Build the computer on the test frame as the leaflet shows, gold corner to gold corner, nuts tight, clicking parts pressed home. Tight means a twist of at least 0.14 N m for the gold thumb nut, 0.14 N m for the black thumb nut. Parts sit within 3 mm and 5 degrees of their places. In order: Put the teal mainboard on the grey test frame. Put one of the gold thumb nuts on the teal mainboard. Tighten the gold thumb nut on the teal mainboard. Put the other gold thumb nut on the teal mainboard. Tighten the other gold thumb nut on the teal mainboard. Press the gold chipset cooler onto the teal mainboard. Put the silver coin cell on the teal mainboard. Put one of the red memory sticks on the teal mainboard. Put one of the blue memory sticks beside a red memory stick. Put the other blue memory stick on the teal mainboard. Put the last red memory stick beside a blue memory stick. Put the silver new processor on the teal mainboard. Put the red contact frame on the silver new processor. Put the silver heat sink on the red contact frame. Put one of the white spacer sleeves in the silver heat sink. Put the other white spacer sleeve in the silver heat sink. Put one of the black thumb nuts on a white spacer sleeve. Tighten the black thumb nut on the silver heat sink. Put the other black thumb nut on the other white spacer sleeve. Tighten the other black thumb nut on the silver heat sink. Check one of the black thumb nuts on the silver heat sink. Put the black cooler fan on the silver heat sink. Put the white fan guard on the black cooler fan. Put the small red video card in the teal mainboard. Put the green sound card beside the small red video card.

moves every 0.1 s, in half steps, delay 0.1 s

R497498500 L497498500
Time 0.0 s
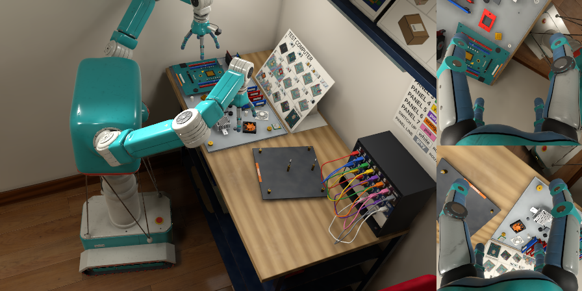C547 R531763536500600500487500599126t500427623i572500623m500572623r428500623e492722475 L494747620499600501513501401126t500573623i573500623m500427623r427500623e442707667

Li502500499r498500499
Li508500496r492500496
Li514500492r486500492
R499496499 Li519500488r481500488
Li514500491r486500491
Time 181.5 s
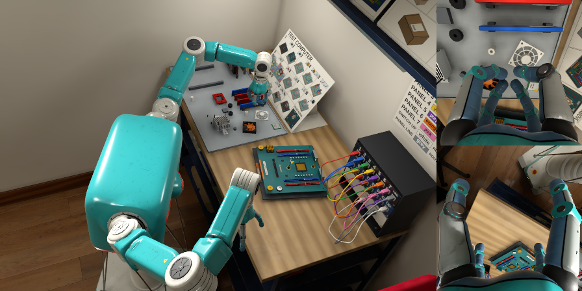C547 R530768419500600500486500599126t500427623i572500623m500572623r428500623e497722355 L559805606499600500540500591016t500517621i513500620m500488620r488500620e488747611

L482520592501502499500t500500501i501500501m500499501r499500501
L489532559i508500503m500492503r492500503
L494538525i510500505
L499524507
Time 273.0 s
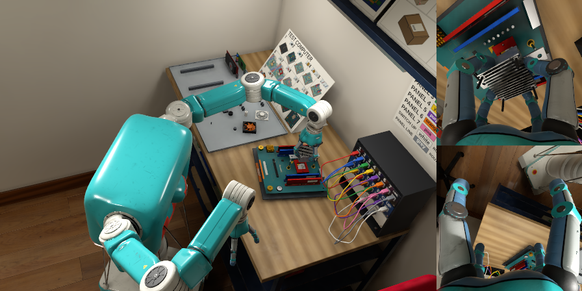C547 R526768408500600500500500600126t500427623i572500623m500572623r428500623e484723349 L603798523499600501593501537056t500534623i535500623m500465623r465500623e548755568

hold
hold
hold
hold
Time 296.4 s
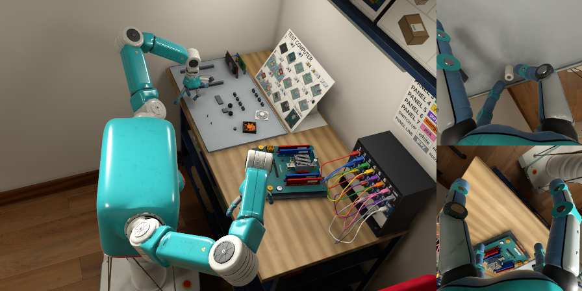C547 R541768437500600500465500594126t500427623i572500623m500572623r428500623e522723367 L486820624500600500568500427024t500519623i595500610m500482623r404500609e424734605

hold
Lt500496500m500503500
L500496500i501500499m500504500
R499498499 Lt500496500
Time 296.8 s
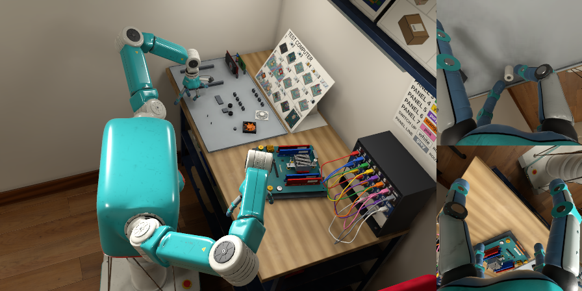C547 R541768437500600500465500594126t500427623i572500623m500572623r428500623e522723367 L486820624500600500568500427021t500517623i595500610m500483623r404500609e424734605

L503498500t500496500m500504500
Lt500496500i502500498m500504500
Lt500496500m500504500
Lt500496500m500505500
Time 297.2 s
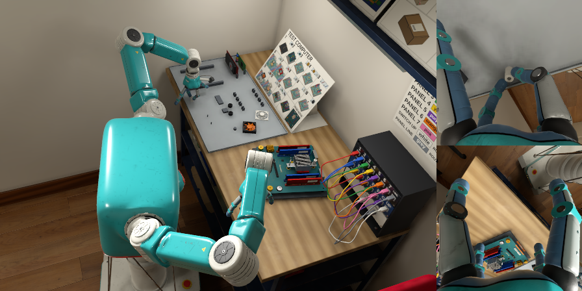C547 R541768437500600500465500594126t500427623i572500623m500572623r428500623e522723367 L486820624500600500568500427012t500512623i594500611m500487623r404500609e425734605

Lt500499499m500503499
Lt500495497i501500499m500509495r501500501
Lt500491494i498500502m500514491r504500504
Lt500489494i495500504m500515491r507500505
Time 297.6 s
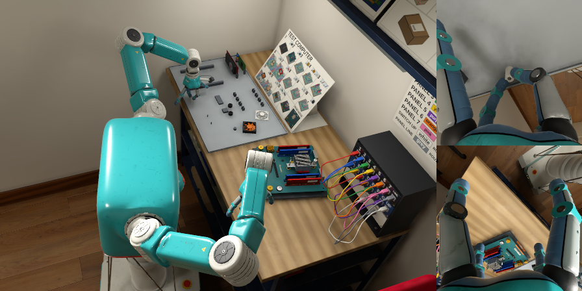C547 R541768437500600500465500594126t500427623i572500623m500572623r428500623e522723367 L486820624500600500568500427008t500511623i593500611m500489623r404500609e425734605

Lt500489494i494500504r506500505
Li495500504r505500504
Li494500504r506500504
Li494500504
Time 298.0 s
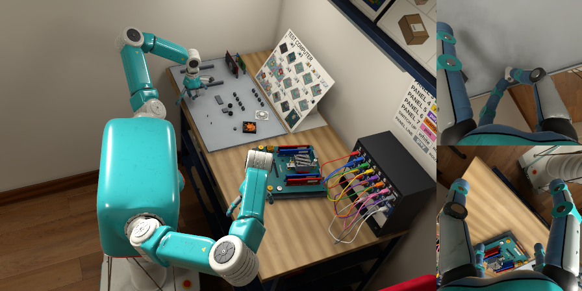C547 R541768437500600500465500594126t500427623i572500623m500572623r428500623e522723367 L486820624500600500568500427007t500510622i588500616m500490622r411500615e425734605

L497494500i497500502r504500503
L497474500i497500501r505500503
L501452499
L513438490i498500501r501500501
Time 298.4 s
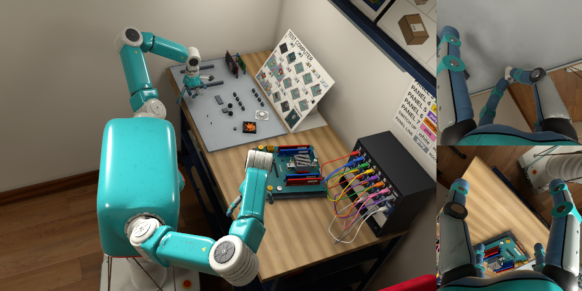C547 R541768437500600500465500594126t500427623i572500623m500572623r428500623e522723367 L486817624500600500568500427007t500510622i582500619m500490622r418500619e424734604

L530436479i495500502r501500501
L558454461499502499500
L583474444i496500502r498500499
L593486437500502500500
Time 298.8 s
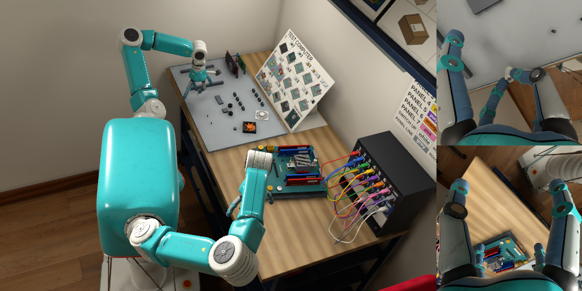C547 R540768437500600500465500594126t500427623i572500623m500572623r428500623e522723367 L496806618500600500567500426007t500510622i577500621m500490622r419500620e425734605

L594488433
L593488432500502500500
L592488430500504500500
L589490427
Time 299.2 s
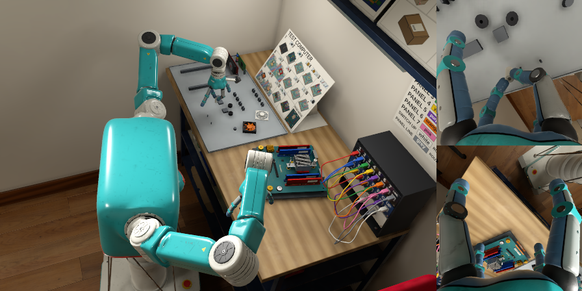C547 R541768437500600500465500594126t500427623i572500623m500572623r428500623e522723367 L517803604500600500566501425007t500510622i576500622m500490622r416500618e443742613

L587490423501502499500e605540505
L586488422500504497500
L584488420499504499500
L582490420
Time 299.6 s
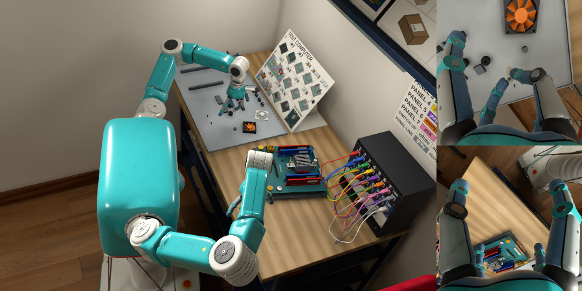C547 R541768437500600500465500594126t500427623i572500623m500572623r428500623e522723367 L537801587500600501564500423007t500510622i576500622m500490622r416500618e467752614

L580490419500502500500
L577490416500504500500
L574488413500504500500
L573488412
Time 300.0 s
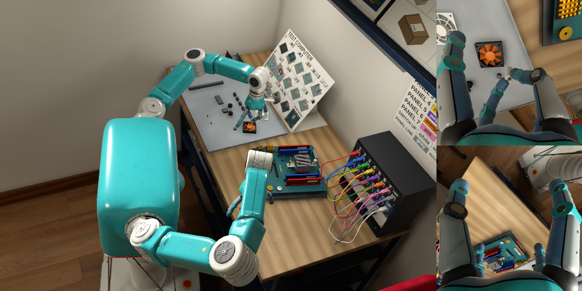C547 R541768437500600500465500594126t500427623i572500623m500572623r428500623e522723367 L555799569500600500562500422007t500510622i576500622m500490622r416500618e491757606

L572488410501504499500
L570490409
L566490408500504500500
L563488405
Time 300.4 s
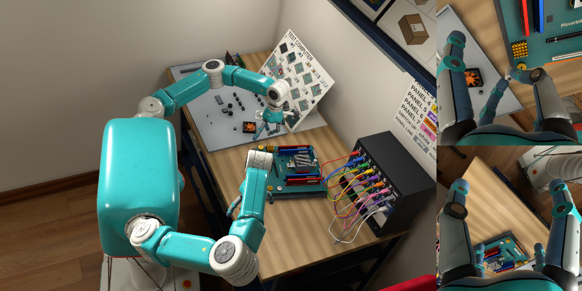C547 R541768437500600500465500594126t500427623i572500623m500572623r428500623e522723367 L571798549499600501561501420007t500510622i576500622m500490622r416500618e510758590

L562488403500502497500
L557488408500504497500
L552490416
L538504439
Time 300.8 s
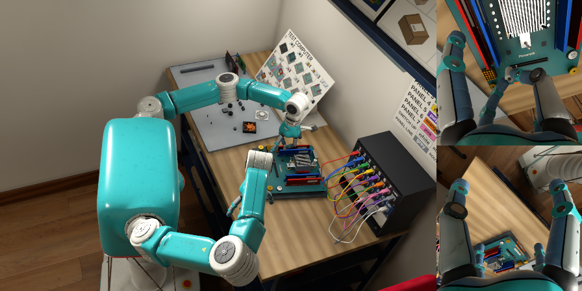C547 R541768437500600500465500594126t500427623i572500623m500572623r428500623e522723367 L585795528500600501558501419007t500510622i576500622m500490622r416500618e523757567

L522514463
L508510486
hold
hold
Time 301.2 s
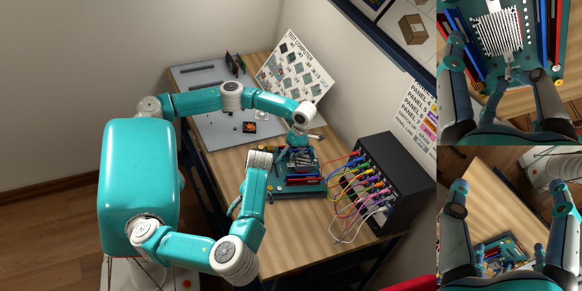C547 R541768437500600500465500594126t500427623i572500623m500572623r428500623e522723367 L590798521500600501558501419007t500510622i576500622m500490622r416500618e527757555

L497498500500502500500
L499498499
hold
hold
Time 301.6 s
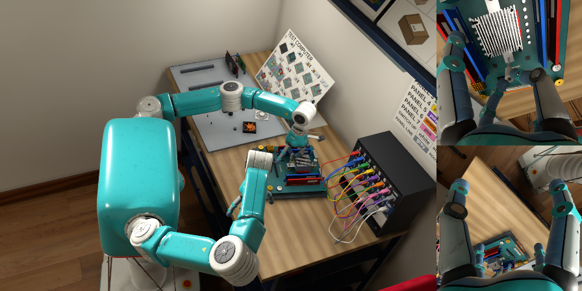C547 R541768437500600500465500594126t500427623i572500623m500572623r428500623e522723367 L590798521500600501558501418007t500510622i576500622m500490622r416500618e527757555

L499504501499500499500
L497512503
L497516503497500500500
L499514501
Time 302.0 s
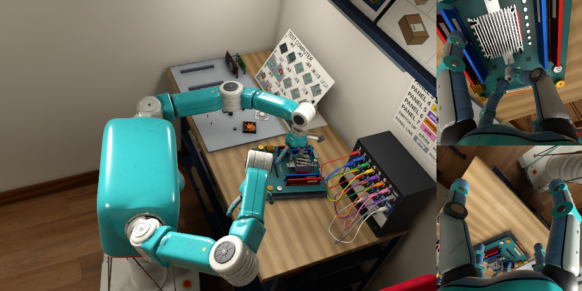C547 R541768437500600500465500594126t500427623i572500623m500572623r428500623e522723367 L590800522500600500558500418007t500510622i576500622m500490622r416500618e527758556

L500506500
L499500499
hold
hold
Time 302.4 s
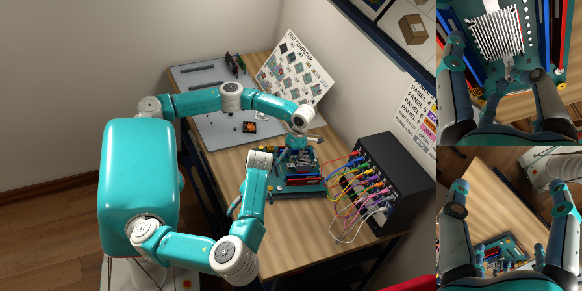C547 R541768437500600500465500594126t500427623i572500623m500572623r428500623e522723367 L590802521500600499558499418007t500510622i576500622m500490622r416500618e527759557

L497514500
L497530500500500497500
L497534503
L497524503
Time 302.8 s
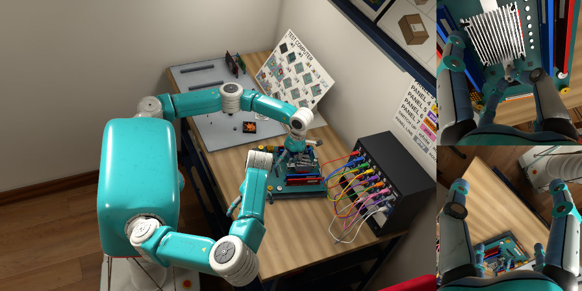C547 R541768437500600500465500594126t500427623i572500623m500572623r428500623e522723367 L590807522501600499558499418007t500510622i576500622m500490622r416500618e527761558

L497512500
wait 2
Lt500492496i499500500m500510495
Lt500497499m500503499
Lt500501500i501500500m500499500
Lt500502500i501500500m500498500
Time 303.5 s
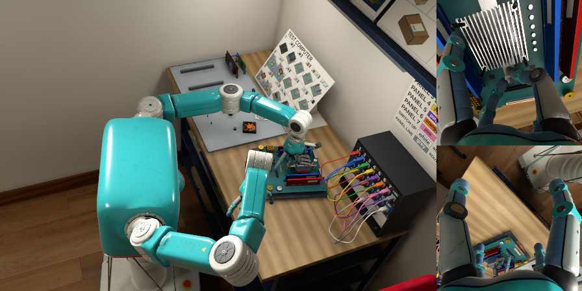C547 R541768437500600500465500594126t500427623i572500623m500572623r428500623e522723367 L589809522501600499558499418008t500511623i575500622m500489622r416500618e527763559

Lt500502500m500498500
hold
hold
L500496500i501500499m500499500
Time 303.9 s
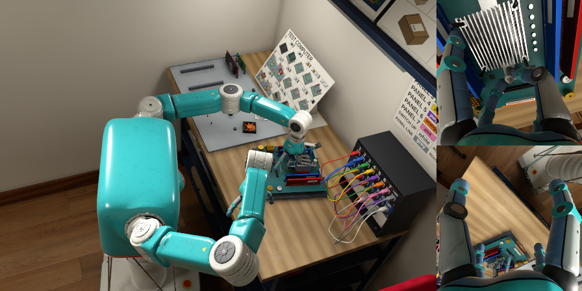C547 R541768437500600500465500594126t500427623i572500623m500572623r428500623e522723367 L589810522501600499558499418013t500513623i577500622m500487623r416500618e527763559

Lt500501500i510500494m500498500r494500496
Lt500502500i514500492r495500497
Lr492500494
Li510500492m500498500r495500496
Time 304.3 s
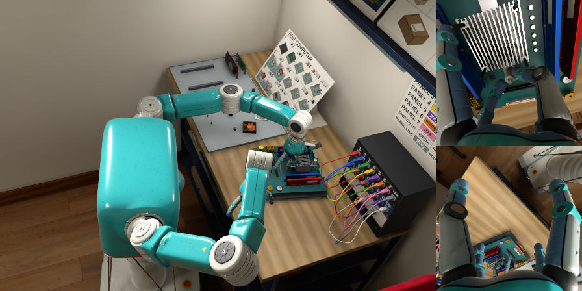C547 R541768437500600500465500594126t500427623i572500623m500572623r428500623e522723367 L590810522501600499558499418015t500515623i587500616m500486623r412500616e527763559

Lr495500496
L497494500i503500497r495500496
L497478500i506500495r496500496
L497458500
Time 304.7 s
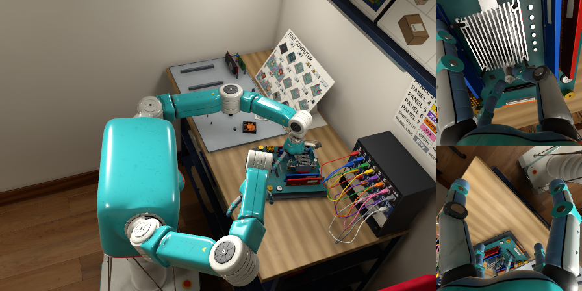C547 R541768437500600500465500594126t500427623i572500623m500572623r428500623e522723367 L589809522501600499558499418018t500515623i591500613m500484622r406500610e527763559

L499454499r498500498
L500460500i502500498r498500498
L497476500r498500498
L497490500
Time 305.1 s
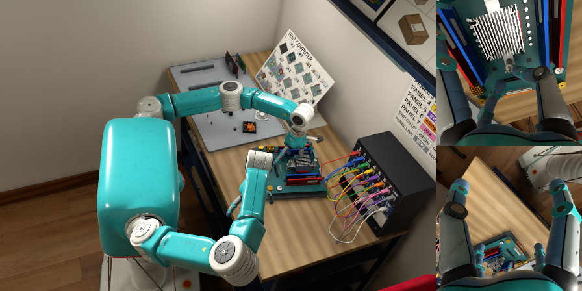C547 R541768437500600500465500594126t500427623i572500623m500572623r428500623e522723367 L590800522501600499558499418018t500515623i596500608m500484623r407500611e527759558

hold
L500496500r498500498
hold
Lr498500498
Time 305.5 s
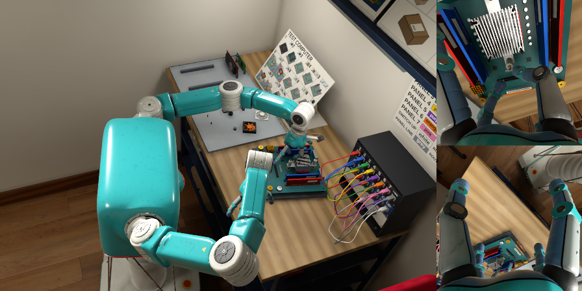C547 R541768437500600500465500594126t500427623i572500623m500572623r428500623e522723367 L590800522501600499558499418018t500515623i596500608m500484623r408500613e527758557

Lm500500501r494500495
Lt500509503i497500503m500492503r497500497
Lt500527506i489500508m500474506r505500503
Lt500542503i481500512m500456503r516500510
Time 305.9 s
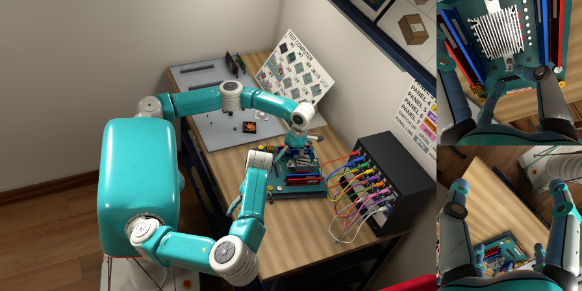C547 R541768437500600500465500594126t500427623i572500623m500572623r428500623e522723367 L590800522501600499558499418027t500521625i595500609m500480625r407500611e527758557

Lt500543498i480500512m500453497r519500511
Lt500532495m500466495
Lm500482495
hold
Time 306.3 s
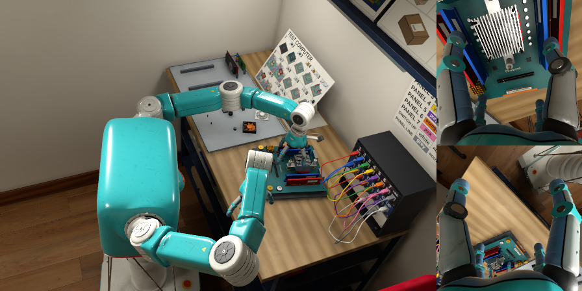C547 R541768437500600500465500594126t500427623i572500623m500572623r428500623e522723367 L590800522501600499558499418125t500569625i575500622m500431625r425500622e527758557

hold
L496472501500498500500t500496499i495500500m500503499r505500500
L493450507500492500500t500488499i487500500m500512500r513500500
L479454527500474500500r512500500
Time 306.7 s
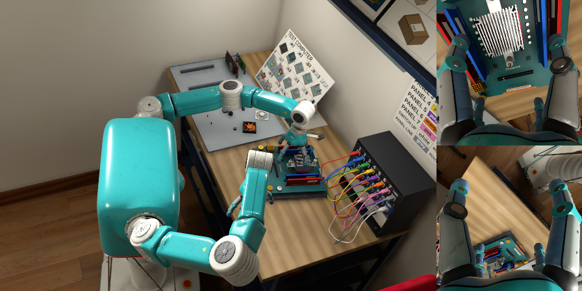C547 R541768437500600500465500594126t500427623i572500623m500572623r428500623e522723367 L589796522501600499559499419126t500570624i570500624m500430623r430500623e527757557

L464474548500454500500t500491500i489500500m500511500r511500500
L454496567499440501500t500493500i489500500m500510500r512500500
L450512571499434501500t500494500i489500500m500511500r512500500
L448518572500434503500t500495500i489500500m500511500r511500500
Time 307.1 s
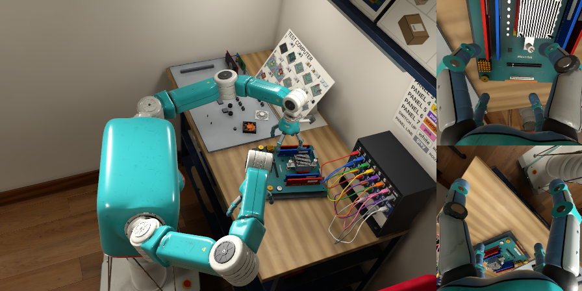C547 R541768437500600500465500594126t500427623i572500623m500572623r428500623e522723367 L581793534501600499584498446099t500557623i555500624m500445624r446500623e522755570

L447518574500432503500t500494500i489500500m500511500r512500500
L447520574499432501500t500493500i489500500m500511500r512500500
L447520574499432501500t500492500i488500500m500511500r512500500
L447520574500432503500t500491500i488500500m500512500r512500500
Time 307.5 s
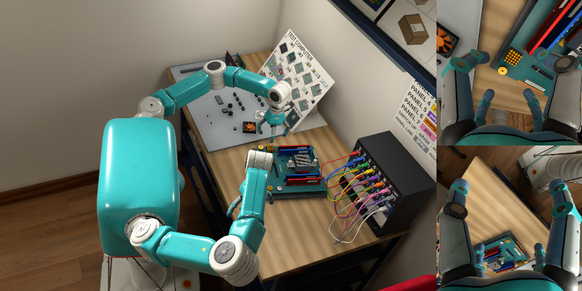C547 R541768437500600500465500594126t500427623i572500623m500572623r428500623e522723367 L570798550501600499600499495078t500549623i542500624m500458624r460500623e512758588

L448518572500432503500t500491500i488500500m500513500r512500500e441498557
L448518572499432501500t500489500i487500500m500513500r512500500e435492554
L447520574500432500500t500488500i494500500m500506500r506500500e432498551
L447520574500432503500t500487500i494500500m500506500r505500500e434500544
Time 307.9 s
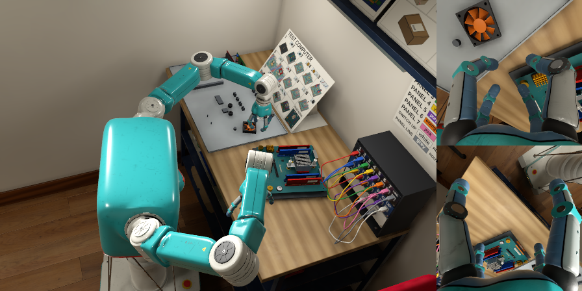C547 R541768437500600500465500594126t500427623i572500623m500572623r428500623e522722367 L558803566500600499589500546051t500537623i528500624m500472624r473500624e498758601

L450518574500434503500t500490499i498500499m500502499r502500499e435494537
L448520572501434501500t500497499i491500498m500509498r508500498
L448518572500432500500t500497500i498500500m500502500r501500500
L448518575500432500500t500497499i496500499m500504499r503500499
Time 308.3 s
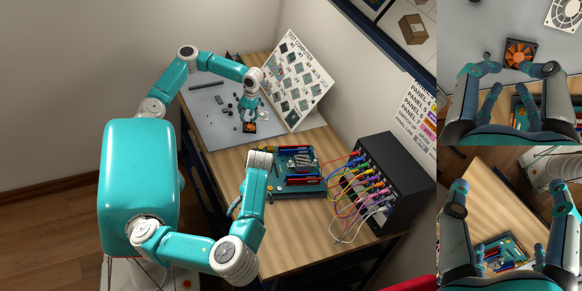C547 R541768437500600500465500594126t500427623i572500623m500572623r428500623e522723367 L547808582500600500555500584035t500527623i522500623m500478623r479500622e482757610

L448518575501434501500t500492498i492500497m500508497r508500497
L451518570501436501500t500499500i500500499m500501500r501500500
L455518562500442500500t500500501i504500501m500496501r496500501
L465524547500458500500r494500502
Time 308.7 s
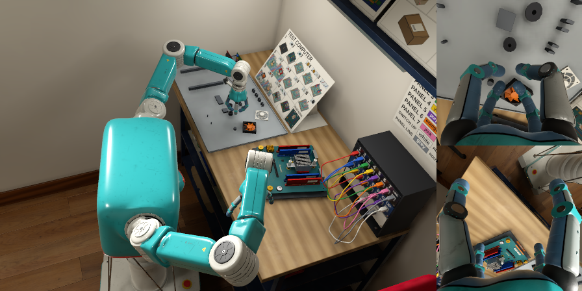C547 R541768437500600500465500594126t500427623i572500623m500572623r428500623e522723367 L536813598499600500507500600027t500522622i518500621m500482622r482500622e467754615

L479526527500476500500
L492516511501490501500
hold
L497498500500500500500
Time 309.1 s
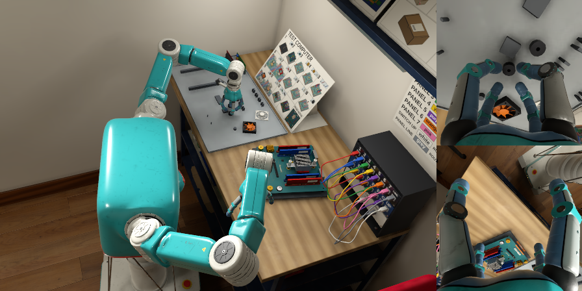C547 R541768437500600500465500594126t500427623i572500623m500572623r428500623e522723367 L532817603499600500491500600032t500523623i523500623m500477623r477500623e462753616

hold
hold
L500510500
L500522500
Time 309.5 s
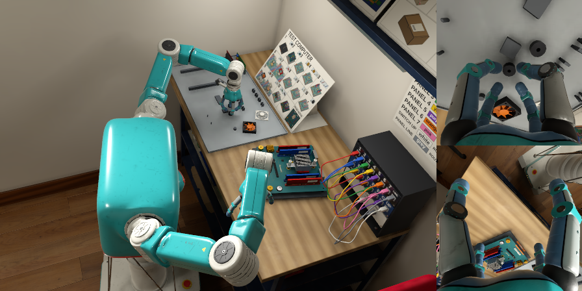C547 R541768437500600500465500594126t500427623i572500623m500572623r428500623e522723367 L532818603499600500491500600032t500523623i523500623m500477623r477500623e462753616

L497524500
L497518500
L499508499
hold
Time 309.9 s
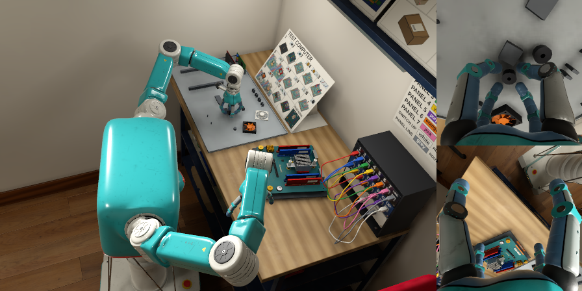C547 R541768437500600500465500594126t500427623i572500623m500572623r428500623e522723367 L532823603499600500491500600032t500523623i523500623m500477623r477500623e462755616

hold
Lt500496500i497500500m500504500r504500500
Lt500495500i496500500r505500500
Lt500495500i496500500m500505500
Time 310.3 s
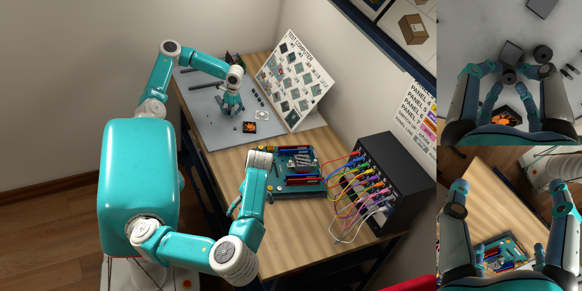C547 R541768437500600500465500594126t500427623i572500623m500572623r428500623e522723367 L532823603499600500491500600029t500521623i522500623m500478623r479500623e462755616

Lt500495500i496500500m500505500r505500500
Lt500495500i496500500m500505500r505500500
Lt500495500i496500500m500505500r505500500
Lt500501500i495500500m500501500r505500500
